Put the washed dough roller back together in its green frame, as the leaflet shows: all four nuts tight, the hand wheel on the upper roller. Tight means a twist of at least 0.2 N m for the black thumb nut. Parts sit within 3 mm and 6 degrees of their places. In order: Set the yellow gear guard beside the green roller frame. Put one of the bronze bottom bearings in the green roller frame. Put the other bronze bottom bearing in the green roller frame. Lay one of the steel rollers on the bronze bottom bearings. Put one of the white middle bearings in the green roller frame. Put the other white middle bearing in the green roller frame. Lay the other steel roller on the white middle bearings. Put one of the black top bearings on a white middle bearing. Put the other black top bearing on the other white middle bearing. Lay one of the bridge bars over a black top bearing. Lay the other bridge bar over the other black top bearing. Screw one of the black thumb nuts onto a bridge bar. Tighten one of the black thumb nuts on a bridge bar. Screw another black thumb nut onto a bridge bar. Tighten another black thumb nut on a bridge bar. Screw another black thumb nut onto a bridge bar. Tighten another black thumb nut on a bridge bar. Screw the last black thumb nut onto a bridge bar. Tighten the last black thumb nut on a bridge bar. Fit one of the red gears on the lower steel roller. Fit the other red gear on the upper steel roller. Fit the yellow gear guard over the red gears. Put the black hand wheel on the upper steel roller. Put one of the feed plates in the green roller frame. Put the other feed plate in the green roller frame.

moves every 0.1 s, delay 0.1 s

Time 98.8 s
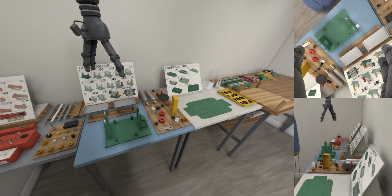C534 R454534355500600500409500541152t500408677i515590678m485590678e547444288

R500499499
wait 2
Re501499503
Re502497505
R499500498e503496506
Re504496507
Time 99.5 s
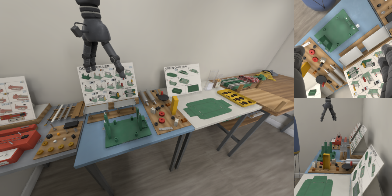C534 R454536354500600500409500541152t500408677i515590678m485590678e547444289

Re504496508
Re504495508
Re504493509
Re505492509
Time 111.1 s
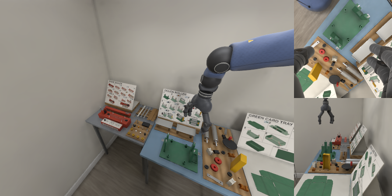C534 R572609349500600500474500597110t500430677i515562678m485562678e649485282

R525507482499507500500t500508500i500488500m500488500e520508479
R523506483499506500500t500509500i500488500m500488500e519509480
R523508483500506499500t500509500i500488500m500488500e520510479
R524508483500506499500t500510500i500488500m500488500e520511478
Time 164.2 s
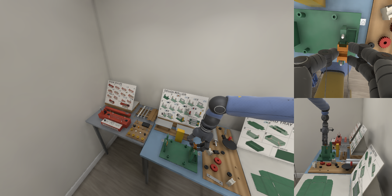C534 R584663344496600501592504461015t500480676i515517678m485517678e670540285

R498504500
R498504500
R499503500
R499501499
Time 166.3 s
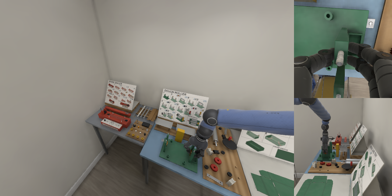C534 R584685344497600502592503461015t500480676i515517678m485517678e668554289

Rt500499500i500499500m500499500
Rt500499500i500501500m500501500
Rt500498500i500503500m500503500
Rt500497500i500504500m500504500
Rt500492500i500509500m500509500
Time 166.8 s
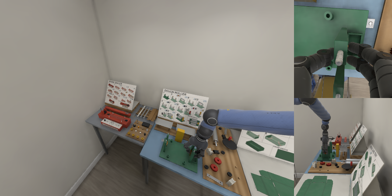C534 R584685344497600502592503461019t500477677i515519678m485519678e668554289

Rt500486500i500514500m500514500
Rt500490500
R498499500
hold
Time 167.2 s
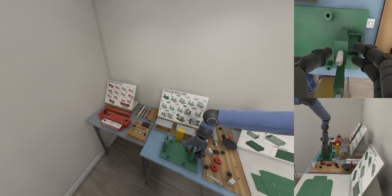C534 R584685344497600502592503461044t500465677i515532678m485532678e668554289

hold
hold
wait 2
R499492500
R499481500
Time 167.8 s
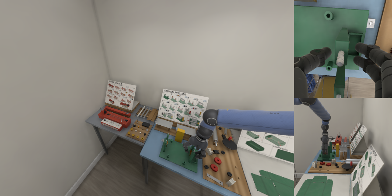C534 R584685344497600502592503461047t500464677i515534678m485534678e668553289

R499469499
R499461499
R499456500e502472493
R499456500e503471492
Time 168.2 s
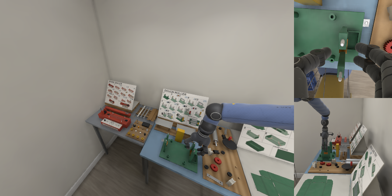C534 R584669344497600502592504461047t500464677i515534678m485534678e669544286

R505463505499500501500e506479488
R518473513500500502500e508485483
R531485520500500502500e513495479
R538497524501500503500e513503479
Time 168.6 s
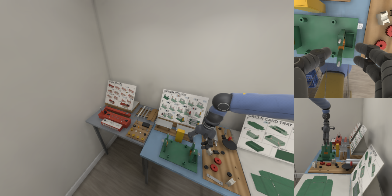C534 R592658349495600503592506461047t500464677i515534678m485534678e673537280

R541504527501500503500e512508482
R542506528502500502500e510510485
R541506528502500502500e509509487
R541506528502500503500e507509490
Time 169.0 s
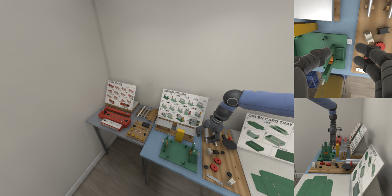C534 R607660360491599504592510461047t500464677i515534678m485534678e676539275

R541506528502500503500e506509492
R542506527502500502500e503509497
R542506527502501502500e501508500
R542505528503501502500
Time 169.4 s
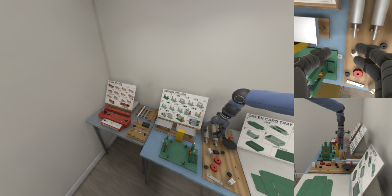C534 R628664374485599506591516461047t500464677i515534678m485534678e678543273

R541506527503500502500
R542506527502500502500
R540509526502500502500
R538512526502500502500
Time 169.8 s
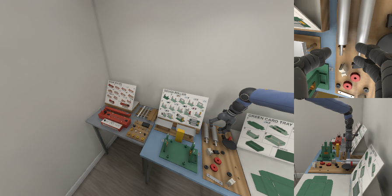C534 R644667384481598507590521462047t500464677i515534678m485534678e677545275

R532520522502500502500
R524529516
R514532509
R505527503
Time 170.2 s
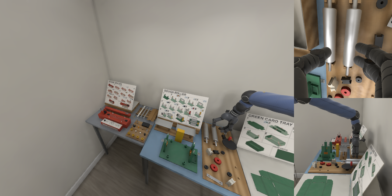C534 R657677393477597509589524462047t500464677i515534678m485534678e673552281

R500517500
hold
R498500500501500500500
hold
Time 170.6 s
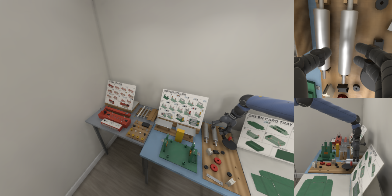C534 R658684394478597509589524462047t500464677i515534678m485534678e672557283

R498499499
hold
R498500499
R497507499500501500500
R496516498
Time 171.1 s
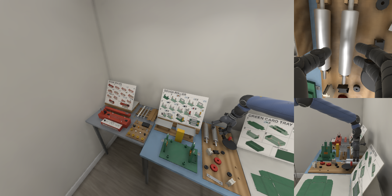C534 R658684394478597510589524462047t500464677i515534678m485534678e672557283

R496521498
R497522498
R498518499
R499512499
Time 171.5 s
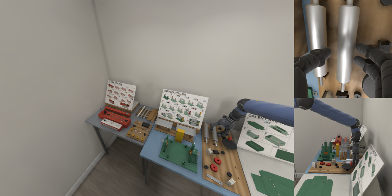C534 R657693393477597510589525462047t500464677i515534678m485534678e671562284

R499504500
R499500499
hold
hold
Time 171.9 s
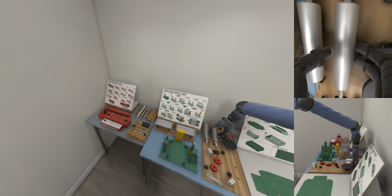C534 R657696393478597510589524462047t500464677i515534678m485534678e671565284

Rt500504500i500495500m500496500
Rt500505500m500495500
Rt500505500i500495500m500495500
Rt500505500i500495500m500495500
Rt500505500i500499500m500499500
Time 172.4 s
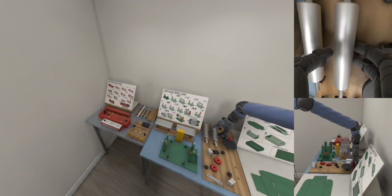C534 R657696393478597510589524462039t500469677i515530678m485530678e671565284

Rt500503499i500497499m500497499
Rt500511496i500490497m500491497
Rt500519493i500483495m500484495
Rt500521492i500482494m500482494
Rt500521492i500482494m500482495
hold
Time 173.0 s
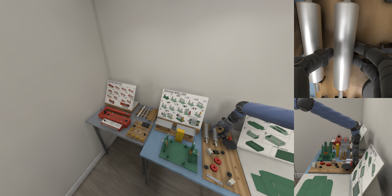C534 R657697393478597510589524462033t500472676i515528678m485528678e671565284

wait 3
R499496499
R499489499
R499480499
R499474500
R499473500
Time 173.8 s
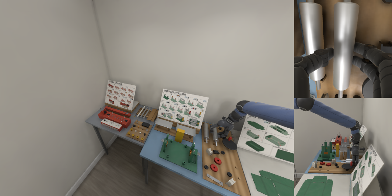C534 R657694393478597510589524461033t500472676i515528678m485528678e671563283

R498482499
hold
hold
hold
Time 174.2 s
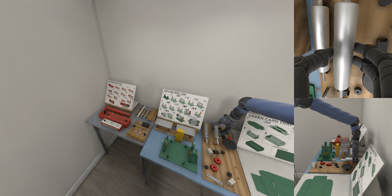C534 R657687393478597510589524461033t500472676i515528678m485528678e672559282

R499483500
R498469499e501483500
R496456499501501499500
R493451496500503500500
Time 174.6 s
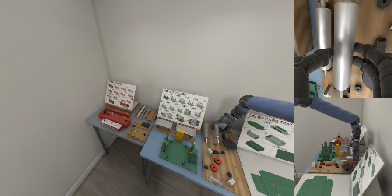C534 R657680393478597510589524461033t500472676i515528678m485528678e673553280

R486449494499506500500
R478451492499510500500
R468459488498514501500
R461469484498518501500
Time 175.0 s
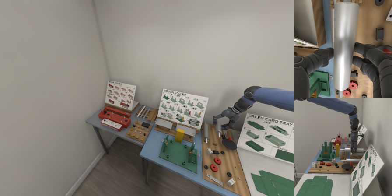C534 R651663391479597512585524453033t500472676i515528678m485528678e676546275

R454479482498520501500
R452487481497521501500
R451493481496522500500e500505501
R451495481497522500500e498503504
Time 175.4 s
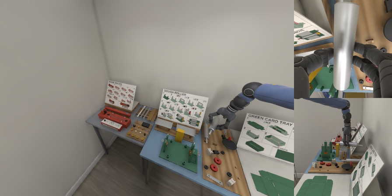C534 R634654384482597515568523430033t500472676i515528678m485528678e679545269

R450497480497522500500e497502506
R450497479496522500500
R450497481496522500500
R450496482496522500500
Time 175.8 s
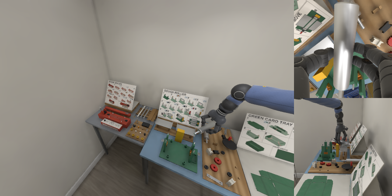C534 R611654374489598515537518409033t500472676i515528678m485528678e677545274

R451497481495522499500
R450497480495522499500e482498529
R450497481495522499500e476483533
R450497481494521499500e474478534
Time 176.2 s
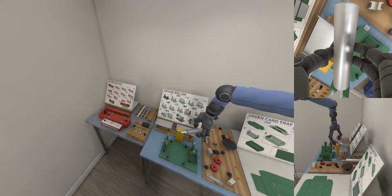C534 R593654367494599513509513401033t500472676i515528678m485528678e672546283

R450497481493521499500e469475536
R452498481494521500500e464469535
R455503482494520499500e465474533
R462509484494517499500e471495529
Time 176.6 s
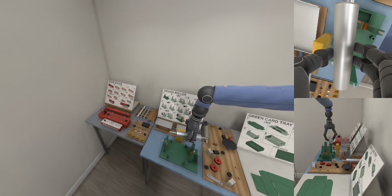C534 R570655358499600505474505404033t500472676i515528678m485528678e654531302

R475515490496511500500e484512519
R489516496498505501500e494515509
R498509499e500511502
R499501499500500500500e501505500
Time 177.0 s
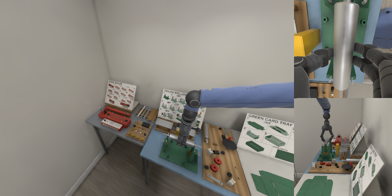C534 R562662354500600500461500408033t500472676i515528678m485528678e650535307

hold
hold
hold
hold
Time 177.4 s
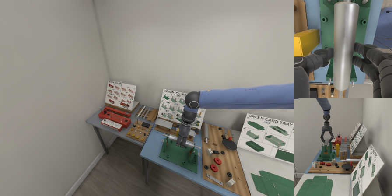C534 R561663354500600500460500408033t500472676i515528678m485528678e649536308

R499501499
R499506499
R499508499
R498507500
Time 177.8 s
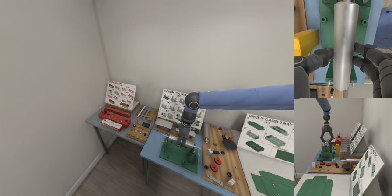C534 R562665354500600500461500408033t500472676i515528678m485528678e650538308

R498508500e500506501
R498508500e500506501
R498507500e500507501
R498507499e500508501
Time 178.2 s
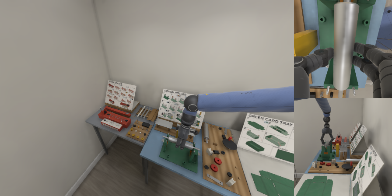C534 R561669354500600500461500408033t500472676i515528678m485528678e649540309

R499508499e500508501
R499508499e498508502
R499507500e498508502
R498508499e498509502
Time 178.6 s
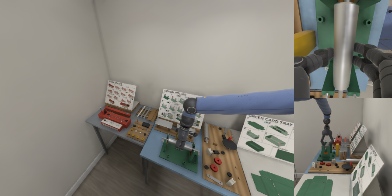C534 R561675354500600500461500408033t500472676i515528678m485528678e648544310

R498507500e501508500
R498507500e499507501
R499505500
R499503499
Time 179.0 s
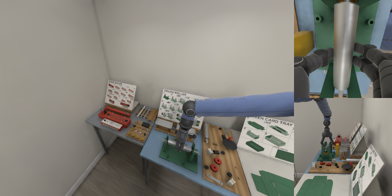C534 R561679354500600500461500408033t500472676i515528678m485528678e648547311

R499504499500501499500
R499506499
R499508499
R499508499
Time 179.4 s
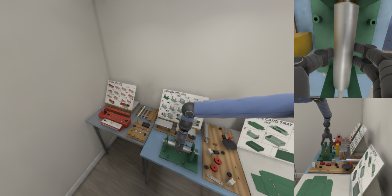C534 R561683354501600500460500408033t500472676i515528678m485528678e647549312

R499503499
hold
R498498500
hold
R499500500t500516495i500487496m500486496
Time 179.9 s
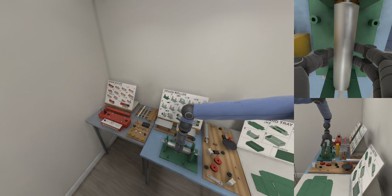C534 R561686354501600500460500408033t500472676i515528678m485528678e647551312

Rt500505499i500495499m500495499
Rt500499500i500501500m500501500
Rt500498500i500502500m500502500
Rt500497500i500503500m500503500
Rt500497500i500503500m500503500
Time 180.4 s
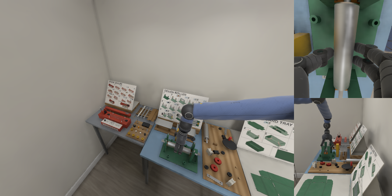C534 R561686355501600500460500408038t500470676i515530678m485530678e647552312

hold
R498498499t500498500i500501500
Rt500498500
hold
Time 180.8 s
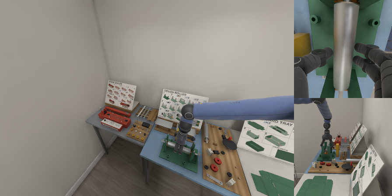C534 R561686354501600500460500408043t500467676i515533678m485533678e647552312

R499497499
R499487499
R499474500
R499462500
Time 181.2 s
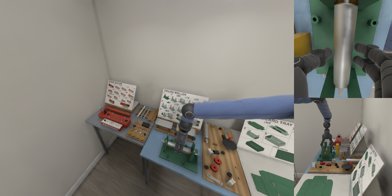C534 R561682354501600500460501408045t500466676i515533678m485533678e647550312

R500457499e505471492
R506453499500503500500e510468486
R515454499500508500500e515471480
R529462499499514500500e522479473
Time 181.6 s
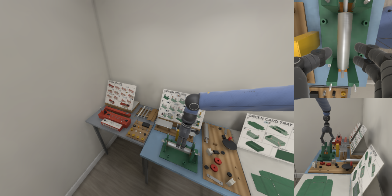C534 R565661354500600501455501411045t500466676i515533678m485533678e652535305

R541473498499520500500e528487467
R548486497499523500500e530496465
R549494497499524500500e530503465
R550498498499525500500e526501466
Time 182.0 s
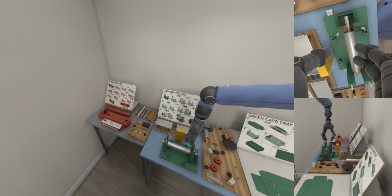C534 R584654354500600500429500430045t500466676i515533678m485533678e664532291

R551499497500525499500e520490468
R550501497500525499500e518492470
R549505497500524499500e520502470
R547514497500523499500e519512473
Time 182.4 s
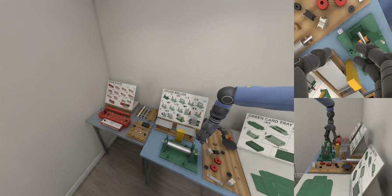C534 R604655353500600500410500457045t500466676i515533678m485533678e671529281

R543521498500521499500
R533529498500516500500
R525536499500513500500
R515540498500508499500e505526499
